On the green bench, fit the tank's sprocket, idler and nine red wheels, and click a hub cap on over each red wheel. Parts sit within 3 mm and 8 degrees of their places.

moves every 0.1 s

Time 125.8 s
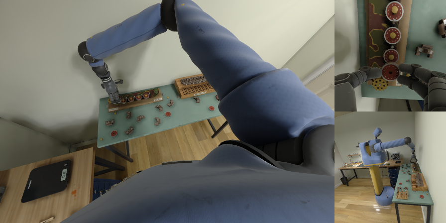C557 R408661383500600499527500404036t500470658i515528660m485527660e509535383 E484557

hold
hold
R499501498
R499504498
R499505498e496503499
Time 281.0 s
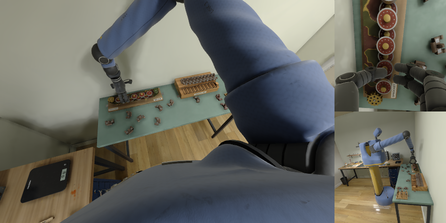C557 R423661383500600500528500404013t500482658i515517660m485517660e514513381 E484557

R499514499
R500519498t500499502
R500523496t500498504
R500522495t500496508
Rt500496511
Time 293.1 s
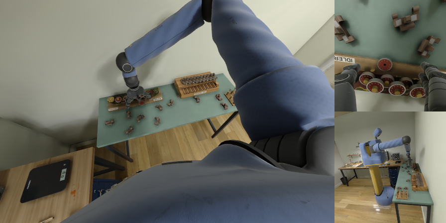C557 R446666380491598518407499463153t500409677i515590678m485590678e545530390 E484557

R496500497505500503500
R496500496505500503500
R496499496505500503500
R495498497505500502500
R495499496505499502500
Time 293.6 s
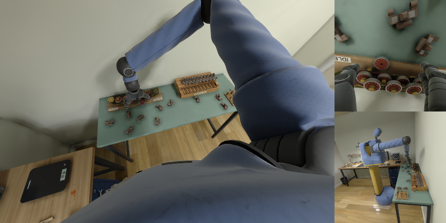C557 R444666379486595527407497463153t500409676i515590678m485589678e543531390 E484557

R495499496505499503500
R496499496504500503500
R495499497504500503500
R495499496504500502500
R495499496504500502500
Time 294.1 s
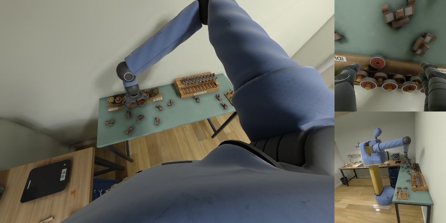C557 R441666378482592534408496462153t500409676i515590678m485589678e541532390 E484557

R495499497503500502500
R495499497503500502500
R495499497503500501500
R495499496502500501500
R495499497
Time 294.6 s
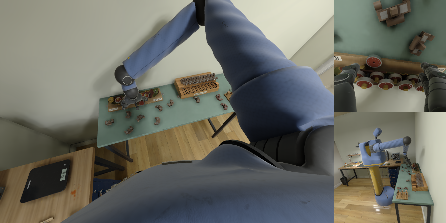C557 R439666377479590538408495462153t500409676i515590678m485589678e538533390 E484557

R495500497501500501500
R495500497
R495499497
R495499497
R495499497
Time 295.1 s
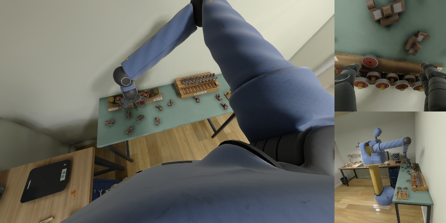C557 R437666376478589539408494462153t500409676i515590678m485589678e536534390 E484557

R496499498e494498499
R496499498e494498499
R495499497e497503500
R495500497e498504500
R496499497e498503500
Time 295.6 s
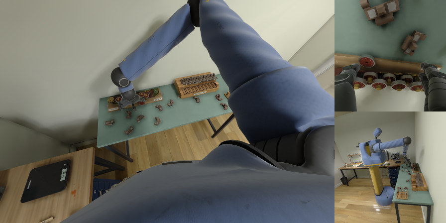C557 R434667375478589539408494462153t500409676i515590678m485589678e533533389 E484557

R496499497
R496499497
R496500497
R497499498
R497499498
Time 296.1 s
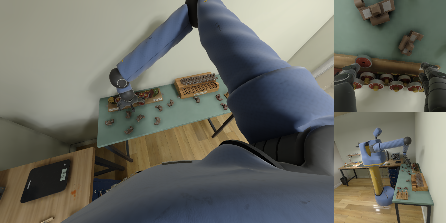C557 R433667374478589539408494462153t500409676i515590678m485589678e531534389 E484557

hold
hold
hold
R497501498
R495503497
R496504497
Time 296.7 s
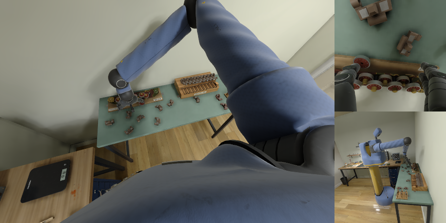C557 R431668374478590539408494462153t500409676i515590678m485589678e530535389 E484557

R497503499
R498503499
R499503499
R500502500
R499502502t500502501
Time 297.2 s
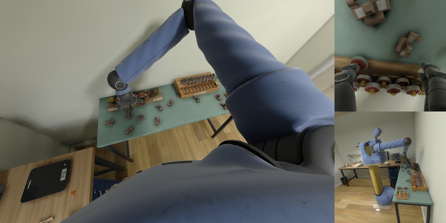C557 R431670374479589539408495461153t500407676i515590678m485589678e528536389 E484557

R499501504
R498501505t500503502
R498500506t500504502
R498500506
R499501505t500505502
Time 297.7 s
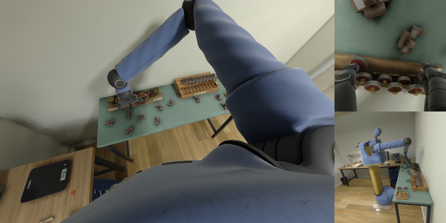C557 R430670377479590540408496462153t500407676i515590678m485589678e529536389 E484557

R499501503t500505502
hold
Rt500505502
hold
Rt500506502
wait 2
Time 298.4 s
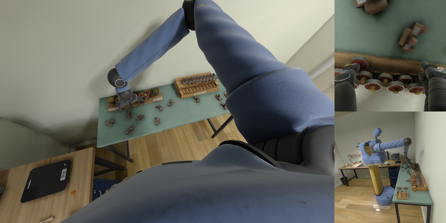C557 R430670378480589540408496462153t500408676i515590678m485589678e529536389 E484557

hold
Rt500505502
hold
hold
hold
hold
Rt500505502
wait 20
Rt500504502
hold
hold
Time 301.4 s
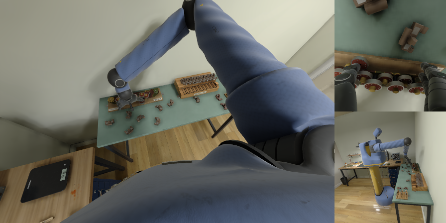C557 R430670378480589540408496462153t500409677i515590678m485589678e529536389 E484557

R500499499e506499501
R500496498t500504501e506497501
R499495496e509502502
R499496494t500501500e504502501
R499499489t500497499e499502500
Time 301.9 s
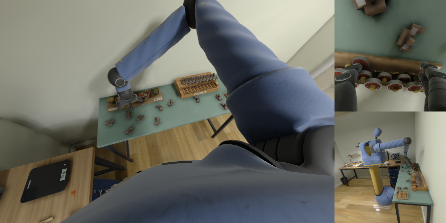C557 R430668377479589539408495462153t500413678i515590678m485589678e529534389 E484557

R497499487500500500500t500496499e494502499
R498500489e496506500
R499502493e498505500
R499502497
R499502498
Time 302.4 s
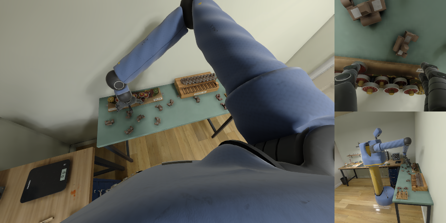C557 R429669373479590539408495462153t500409677i515590678m485589678e527535388 E484557

R500501499
R500501500
R500501502t500501500
R500501503
R500500504t500501500
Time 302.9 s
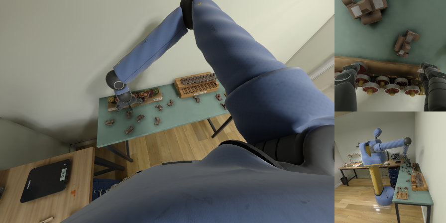C557 R429669374479590539408495462153t500408677i515590678m485589678e527535389 E484557

R500500505
R500500506
R500500505
R500500505
R500500504t500502501
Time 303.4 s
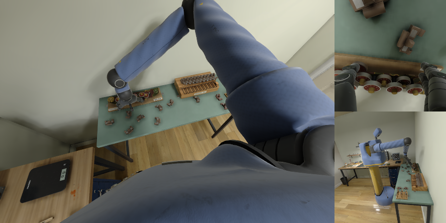C557 R430669377479590539408496462153t500408676i515590678m485589678e528535389 E484557

R500500503
R500500501
R500500500
hold
hold
R499498499t500502501
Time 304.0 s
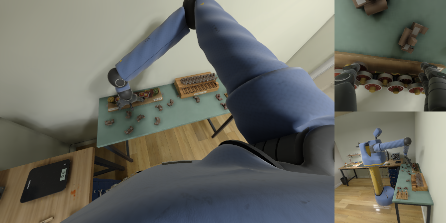C557 R430669378479590539408496462153t500409677i515590678m485589678e529535389 E484557

R499497499
R499497500t500502500
R499498500t500501500
R499500499t500500499
R499501498t500498500
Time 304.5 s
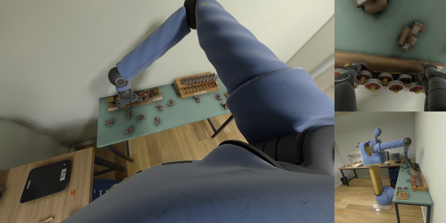C557 R430669378479590539408495462153t500410677i515590678m485589678e530535389 E484557

R499503498t500498500
R499505499
R500504499
R502503500
R504503500t500502501
